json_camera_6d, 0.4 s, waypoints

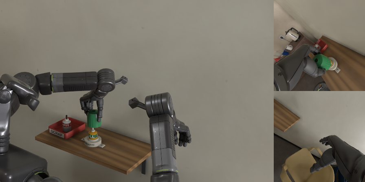R 103 187 1471, -4 92 38, 56 -30 77, 96, tips 15 -12 123, 21 106 124, 4 106 125, -13 107 122, -28 104 102. L -177 104 1892, -3 93 38, 62 32 -71, 50, tips 15 -13 124, 24 -78 126, 7 -78 126, -10 -43 56, -22 -42 51. Base. Camera 962, 4 -92 -38
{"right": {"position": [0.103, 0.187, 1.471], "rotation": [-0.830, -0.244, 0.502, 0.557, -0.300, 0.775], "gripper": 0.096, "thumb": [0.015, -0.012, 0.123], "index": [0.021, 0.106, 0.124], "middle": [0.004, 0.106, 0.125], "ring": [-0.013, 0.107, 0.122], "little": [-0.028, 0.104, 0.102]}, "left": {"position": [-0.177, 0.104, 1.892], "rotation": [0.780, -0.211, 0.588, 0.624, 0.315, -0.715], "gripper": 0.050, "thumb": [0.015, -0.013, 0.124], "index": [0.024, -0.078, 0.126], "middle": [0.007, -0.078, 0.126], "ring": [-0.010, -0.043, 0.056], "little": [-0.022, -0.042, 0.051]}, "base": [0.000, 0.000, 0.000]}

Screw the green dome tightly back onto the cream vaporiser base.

{"right": {"position": [0.103, 0.187, 1.472], "rotation": [-0.830, -0.244, 0.502, 0.557, -0.299, 0.775], "gripper": 0.096, "thumb": [0.015, -0.012, 0.123], "index": [0.021, 0.106, 0.124], "middle": [0.004, 0.106, 0.125], "ring": [-0.013, 0.107, 0.122], "little": [-0.028, 0.104, 0.102]}, "left": {"position": [-0.185, 0.147, 1.920], "rotation": [0.594, -0.288, 0.751, 0.803, 0.259, -0.536], "gripper": 0.036, "thumb": [0.017, -0.039, 0.119], "index": [0.022, -0.065, 0.124], "middle": [0.006, -0.064, 0.122], "ring": [-0.011, -0.043, 0.056], "little": [-0.021, -0.041, 0.051]}, "base": [0.000, 0.000, 0.000]}
